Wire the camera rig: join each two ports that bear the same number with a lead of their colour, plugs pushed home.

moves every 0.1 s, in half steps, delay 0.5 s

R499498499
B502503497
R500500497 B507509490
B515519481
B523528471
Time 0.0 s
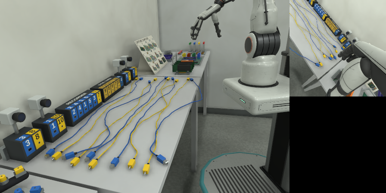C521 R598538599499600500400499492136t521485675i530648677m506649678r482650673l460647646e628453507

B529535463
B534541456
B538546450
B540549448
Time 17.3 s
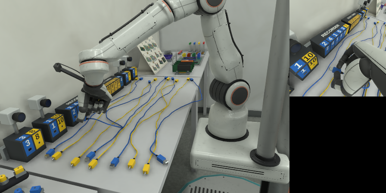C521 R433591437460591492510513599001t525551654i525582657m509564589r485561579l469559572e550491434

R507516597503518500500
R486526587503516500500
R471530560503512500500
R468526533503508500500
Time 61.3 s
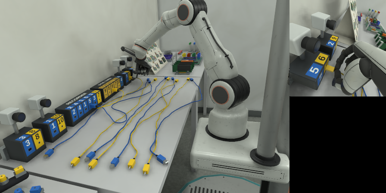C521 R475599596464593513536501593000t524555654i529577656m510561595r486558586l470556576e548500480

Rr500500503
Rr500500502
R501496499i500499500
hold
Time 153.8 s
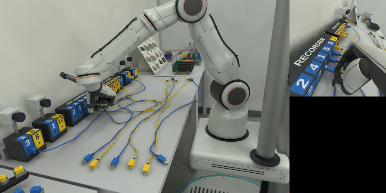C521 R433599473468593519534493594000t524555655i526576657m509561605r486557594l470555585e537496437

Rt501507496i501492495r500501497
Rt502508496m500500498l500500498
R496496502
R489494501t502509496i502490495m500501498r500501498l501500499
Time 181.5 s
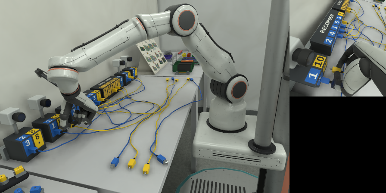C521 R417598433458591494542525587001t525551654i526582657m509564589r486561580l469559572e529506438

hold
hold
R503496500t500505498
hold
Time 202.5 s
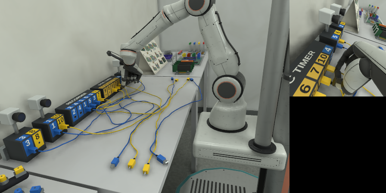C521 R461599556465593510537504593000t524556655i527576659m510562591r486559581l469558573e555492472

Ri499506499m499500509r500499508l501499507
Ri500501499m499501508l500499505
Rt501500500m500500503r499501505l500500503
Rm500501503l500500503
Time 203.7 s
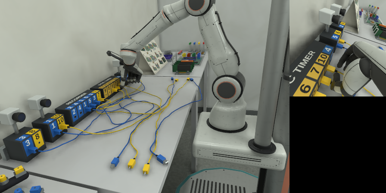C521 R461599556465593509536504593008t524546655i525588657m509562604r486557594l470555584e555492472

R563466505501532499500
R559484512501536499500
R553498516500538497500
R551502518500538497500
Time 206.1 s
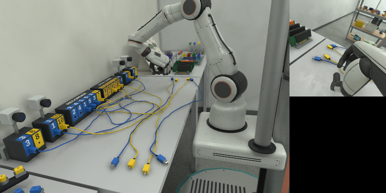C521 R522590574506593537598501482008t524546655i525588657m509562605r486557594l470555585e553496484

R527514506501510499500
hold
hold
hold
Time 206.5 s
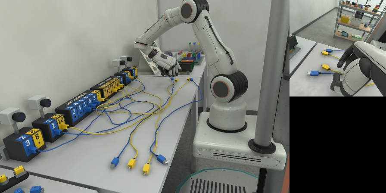C521 R537596580516593534590500457008t524546655i525588657m509562605r486557594l470555585e553499492

hold
hold
hold
hold
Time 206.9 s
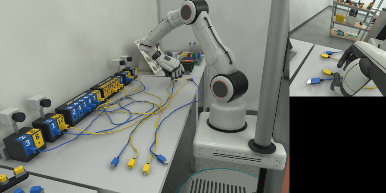C521 R542599581519593533587500451008t524546655i525588657m509562605r486557594l470555585e554500496

hold
R505506510
R510512522499500501500
R514520526
R513524522
R508526512
R504520504
R501510499
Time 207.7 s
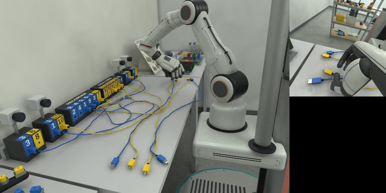C521 R543600582519593533587500451008t524546655i525588657m509562605r486557594l470555585e554501496

R503502497
R505498494
R512498492
R521500489500504500500
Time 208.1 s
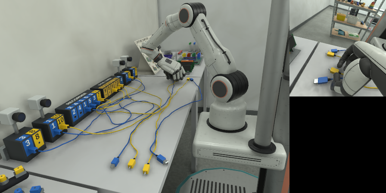C521 R545605587518593532587500451008t524546655i525588657m509562605r486557594l470555585e553503501

R529502486500510500500
R529504489500520500500
R524506492500526500500
R510506498499518499500
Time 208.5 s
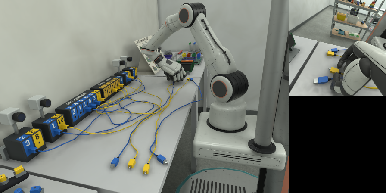C521 R545606586518593533587500451008t524546655i525588657m509562605r486557594l470555585e553503501

R499504501
hold
R500502500500500500500
Rt499498501
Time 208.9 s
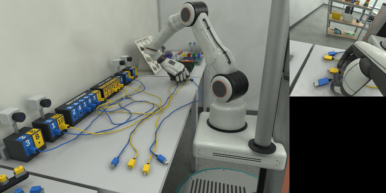C521 R551607584521593531582500442008t524546655i525588657m509562605r486557594l470555585e555503501

Rt499497501
R501502501500496500500
R504502504500484500500
R506502508500474500500t500497502
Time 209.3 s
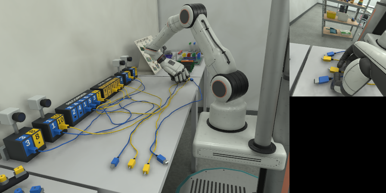C521 R551607584523593529578500438006t525548654i525588657m509562605r486557594l470555585e554504503

R505502507499480499500t500496502
R503502503499490499500
Rt500497503
hold
Rt500500502i500497500
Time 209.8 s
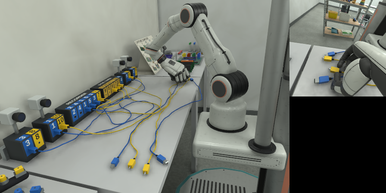C521 R552607584521593530581500442006t524547653i525588657m509562605r486557594l470555585e555503502

Rt500504501i500495500
hold
Ri501495500
Rt500498500i500498500
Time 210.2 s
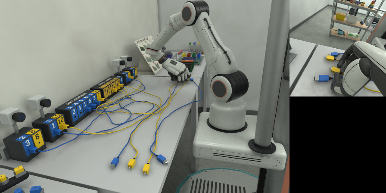C521 R552607585518593532586500450007t524546654i525588657m509562605r486557594l470555585e556502500

Rt501502499i501496498m500500499r500500499l500500499
Rt501506497i501493496m500500496r500500496l501501496
Rt501509497i502491496m500500495
Rm500500495r500500496l501501496
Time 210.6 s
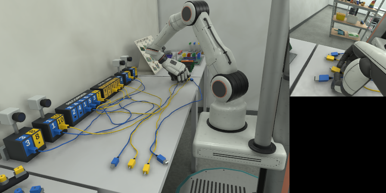C521 R552607585518593532586500450003t524549655i525585657m509562605r486557594l470555585e556502500

Rm500500495r500500496l501501496
R501502499i501492496m500500496r500500496
Rm500500496r500501496l500501497
Rt501509497m500500496r500501496l500501497
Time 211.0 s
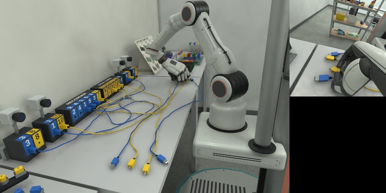C521 R552607585519593532586500450001t525549654i526582656m509562603r486557592l470555583e556502500

R501498499t501510496i501491495m500500496r500501496l500501497
R497480500t501512496i502489495m500501496r500501496l500501497
R490456499t501512495i502489494m500501497
R474436499501490499500i502488494m500502498r499502498l500501498
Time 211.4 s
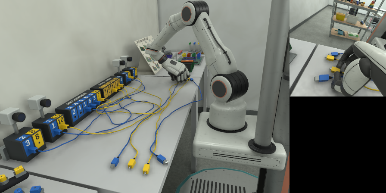C521 R552607585519593532586500450001t525550654i526581656m509562597r486557587l470557578e556502500

R460432499503480497500t502512495m500501498
R452448500504472496500
R449472500503468494500r500502499
R450490498503466494500
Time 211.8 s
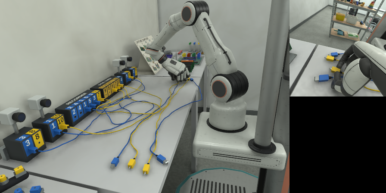C521 R552606585519593532586500450001t524550654i526581656m509562592r486558582l469558574e556502500

R450494498503464494500
R450494498504464496500
R450494498504464496500
R452496494504464496500
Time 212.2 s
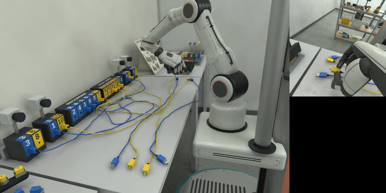C521 R544593586516592535592499461001t524550654i526581656m509564589r486560580l469559572e556498494

R451496491504464496500
R448496486504464496500
R446496479503464497500
R443496471501464496500
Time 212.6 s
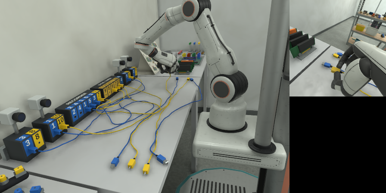C521 R533591586510591540599495487001t524550654i526581656m509564589r486561580l469559572e555497489

R440498462503464494500
R435498453504464496500
R433498446503464497500
R432498439503464497500
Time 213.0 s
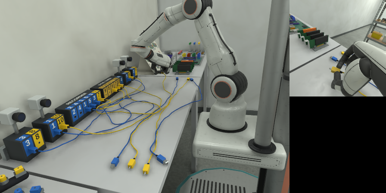C521 R521591585502590544599491514001t524550654i526581656m509564589r486561580l469559572e555495483

R430502429503466497500
R431502424501468496500
R432502420501470496500
R435502420500472497500
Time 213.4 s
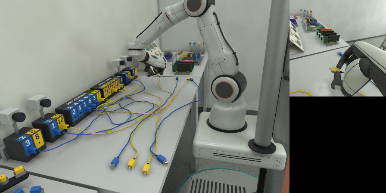C521 R507591577494589546591486539001t524550654i526581656m509564589r486561580l469559572e556493477

R436504418501472499500
R436504418501474499500
R436504418500474497500
R436504421500474497500
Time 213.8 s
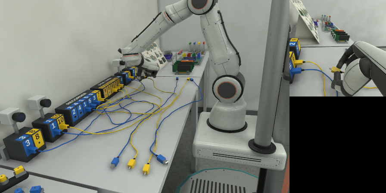C521 R492591562486588545578482560001t524550654i526581656m509564589r486561580l469559572e557491470

R432508426500472497500
R428518443500472497500
R426526466500474497500
R437528489499480499500
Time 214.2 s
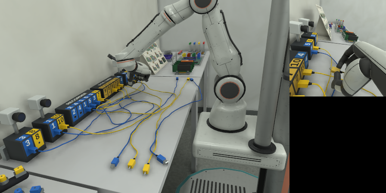C521 R477592544479588543563478575001t524550654i526581656m509564589r486561580l469559572e556490465

R453522504500486500500
R478512510499492501500
R495502506
hold
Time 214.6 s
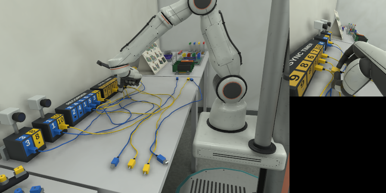C521 R462594529474588540546475585001t524550654i526581656m509564589r486561580l469559572e552492461

hold
hold
hold
R503498503
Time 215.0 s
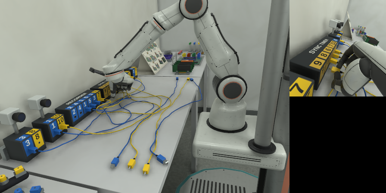C521 R451599527471588537536474590001t524550654i526581656m509564589r486561580l469559572e545494462

hold
R503498503
hold
hold
hold
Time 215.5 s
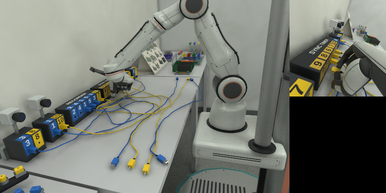C521 R451599528470588536536475590001t524550654i526581656m509564589r486561580l469559572e546494462

R497498503499502501500
R492498506497502503500
R490500508
R493500505
R492498503
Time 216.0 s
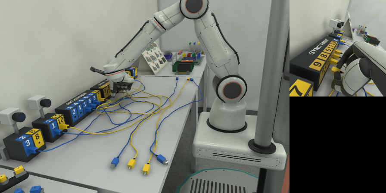C521 R451599528470588536536475590001t524550654i526581657m509564589r486561580l469559572e546494462

R495498503
R497498503
R499498501
hold
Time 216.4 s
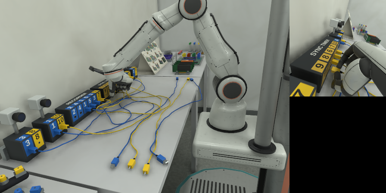C521 R449599529470589535537477590001t524550654i526581656m509564589r486561580l469559572e545495462

hold
R497498500499502499500t503518492i504482490m500500501
R496498502499504499500t504523489i505478487
R493498502499504499500t503523488i503477486
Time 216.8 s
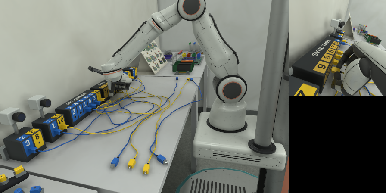C521 R448599530470588535537477590001t524550654i526582657m509564589r486561580l469559572e544495463

R493500502t504522489
R493500502m500500499
R490500502
R489500501
R487500502
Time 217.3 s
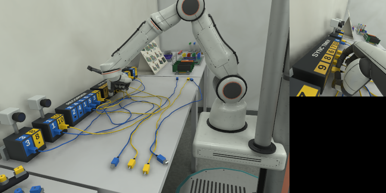C521 R448599530471589535539477589000t523552654i527582657m509564589r486561580l469559572e543496463

hold
hold
hold
R496498502t504512495i502487493
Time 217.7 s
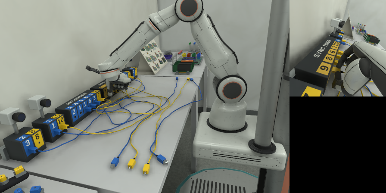C521 R447599530472589535540477589000t522552654i527582657m509564589r486561580l469559572e542496463

R501498501500500500500t501500500i500499500
Rt500499500i500501500
R500498500t500498500i500502500
Rt500498500i500502500
Rt500497500i500502500
Rt500497500i500503500
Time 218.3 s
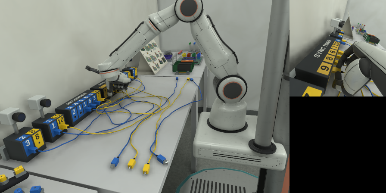C521 R446599530471589535540477589000t522552654i527582657m509564589r486561580l469559572e541496463

Rt500498500m500500502r500499501l500499501
Rt502499500i499502499m500499508r500497504l501498505
Ri499500499m500499508r500498505l500498504
R506496500m500500509r500498509l501498508
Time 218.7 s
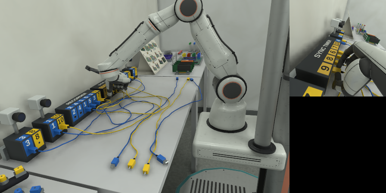C521 R446599530471589535540477589004t522549654i526585658m509564589r486561580l469559572e541496463

R514480496t501500501m500500508l501499505
R525462496500502500500m500499507r500500505l501500504
R547448502499508501500m499500503r500500503l500500502
R567448515497516503500m499500502r500500503l500500502
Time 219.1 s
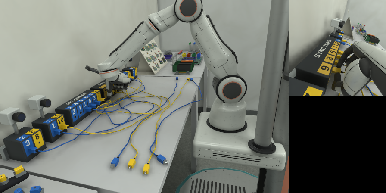C521 R446599530472589535540477589008t522547654i526588657m509563592r486560581l469558574e541496463

R583464534497524506500l500500502
R588488549496532507500r500499502l501500502
R590498559493536507500l501499501
R590500559493538507500l501499501
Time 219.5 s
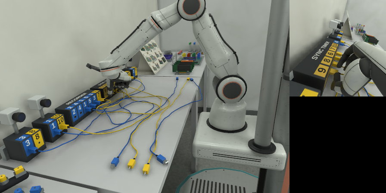C521 R449595529472589536540477589007t524546655i525588657m509562603r486558590l470556581e545495462

R590500559495536506500
R591502560495538506500
R588500560496538507500
R588500560496538507500
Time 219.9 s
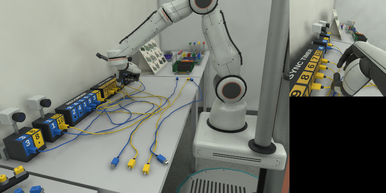C521 R465588536474589538555481581007t524546655i525588657m508562605r486558593l469556584e556490463

R590502559495538506500
R588502560495536506500
R588500560496536507500
R591500560496538507500
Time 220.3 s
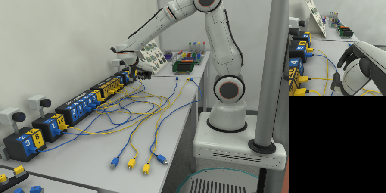C521 R484588549479589540576489564007t524546655i525588657m508562605r486557594l470555585e561489465

R587502559495536506500
R588504560495536506500
R590510559495536506500
R588518558496534507500
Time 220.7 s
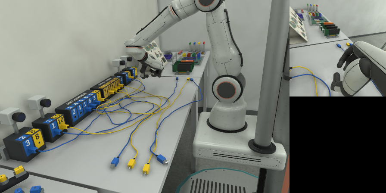C521 R503589561484590541591497542007t524546655i525588657m508562605r486557594l470555585e563489468

R584530554497530506500
R576538547497526503500
R561536536497520503500
R545530524499512501500
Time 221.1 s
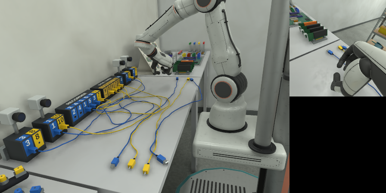C521 R523589574489591540599504517007t524546655i525588657m508562605r486557594l470555585e565490474

R523516513500506500500
hold
hold
hold
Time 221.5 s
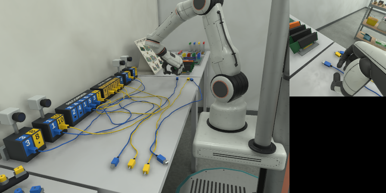C521 R541595586494592539599509494007t524546655i525588657m508562605r486557594l470555585e564492483

hold
hold
R500500497
R498500496
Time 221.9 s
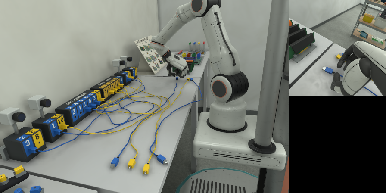C521 R547600590495592538599511487007t524546655i525588657m508562605r486557594l470555585e564493487

hold
hold
hold
R503504511
R507512525501502501500
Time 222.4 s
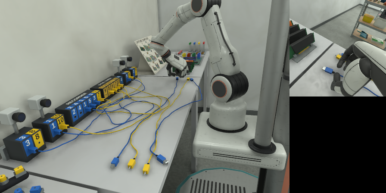C521 R547600590495592538599510487007t524546655i525588657m508562605r486557594l470555585e564493487

R509522529
R508526524
R504526514
R502520504
R501512499
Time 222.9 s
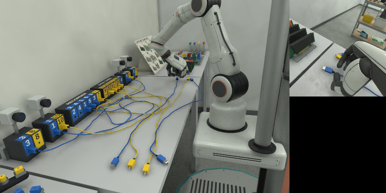C521 R547600590495592538599510487007t524546655i525588657m508562605r486557594l470555585e564494487

R501502499
Ri499500500
R501500499500502500500
hold
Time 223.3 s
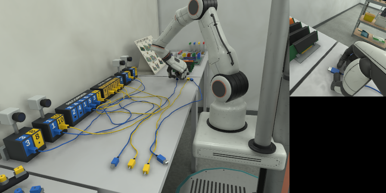C521 R548606596495592538599511487007t524546655i525588657m508562605r486557594l470555585e562496492

hold
Rt501503500i500498501m500500501
Rt500505500i500496501
Rt500505500
R499500499t500504500i501495500
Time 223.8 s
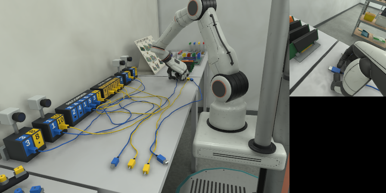C521 R548607596496592539598511486007t524546655i525587656m508562605r486557594l470555585e561497493

Rt500500499i500498499
Rt501503497i501495497m500500497r500501497l500501498
Rt501507496i501492496m500500495r500500496l501500496
Rt501505497i501495497r500500496l501501496
